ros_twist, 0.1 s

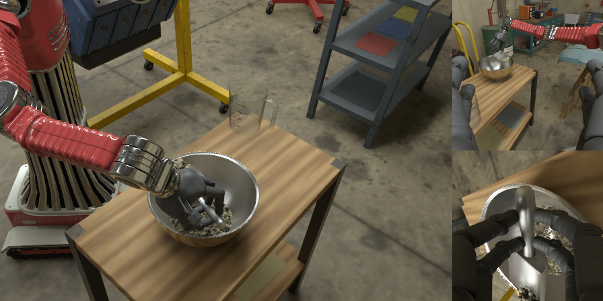R 555 -712 166, 52 21 -83, -72 -40 -56, 13, tips 18 -15 144, 18 13 144, -18 12 144, -18 -10 143. L 499 43 416, -26 -96 -7, -97 26 0, 126, tips 18 74 147, 18 -74 147, -18 -74 147, -18 74 147. Camera 513 -1221 828, 10 72 -69, 100 -8 6

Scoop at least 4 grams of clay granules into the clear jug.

right_twist: {linear: {x: -0.037, y: -0.038, z: 0.030}, angular: {x: 0.13, y: 0.11, z: -0.22}}
right_gripper: {position: 0.000}
right_thumb: {thumb_x: 0.000, thumb_y: 0.000, thumb_z: 0.000}
right_index: {index_x: 0.000, index_y: 0.000, index_z: 0.000}
right_middle: {middle_x: 0.000, middle_y: 0.000, middle_z: 0.000}
right_ring: {ring_x: 0.000, ring_y: 0.000, ring_z: 0.000}
left_twist: {linear: {x: 0.000, y: 0.000, z: 0.000}, angular: {x: 0.00, y: 0.00, z: 0.00}}
left_gripper: {position: 0.126}
left_thumb: {thumb_x: 0.000, thumb_y: 0.000, thumb_z: 0.000}
left_index: {index_x: 0.000, index_y: 0.000, index_z: 0.000}
left_middle: {middle_x: 0.000, middle_y: 0.000, middle_z: 0.000}
left_ring: {ring_x: 0.000, ring_y: 0.000, ring_z: 0.000}
